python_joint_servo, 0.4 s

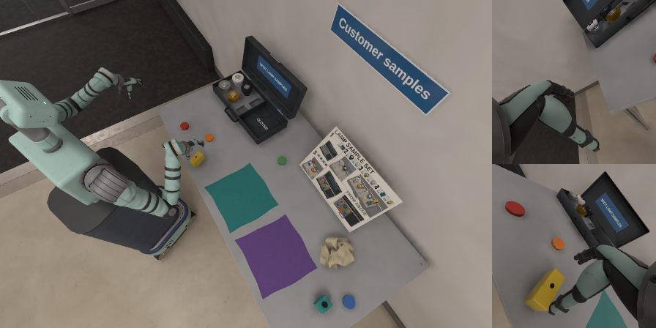R joints 11 21 -4 132 55 -123 63, 408 -243 113, 0 0 -100, 100 -2 0, 81, tips 13 -10 103, 18 89 104, 3 90 105. L joints 33 41 -15 121 73 -121 80, 480 236 180, 0 1 -100, -100 0 0, 81, tips 13 11 103, 18 -89 104, 3 -89 105. Torso joints 294. Base. Camera 91 -833 1207, 34 27 -90, 60 -80 -2
right.servo_j([0.187, 0.360, -0.072, 2.305, 0.966, -2.141, 1.093])
right.gripper.move(0.081)
right.move_thumb(0.013, -0.010, 0.103)
right.move_index(0.018, 0.089, 0.104)
right.move_middle(0.003, 0.090, 0.105)
left.servo_j([0.570, 0.718, -0.263, 2.108, 1.282, -2.107, 1.390])
left.gripper.move(0.081)
left.move_thumb(0.013, 0.011, 0.103)
left.move_index(0.018, -0.089, 0.104)
left.move_middle(0.003, -0.089, 0.105)
torso.move(0.294)
base.move(0.000, 0.000, 0.000)

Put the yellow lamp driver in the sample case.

right.servo_j([0.126, 0.373, -0.117, 2.293, 0.872, -2.018, 1.043])
right.move_index(0.018, 0.089, 0.105)
left.servo_j([0.570, 0.718, -0.263, 2.107, 1.281, -2.106, 1.389])
left.move_thumb(0.013, 0.010, 0.104)
left.move_index(0.018, -0.088, 0.104)
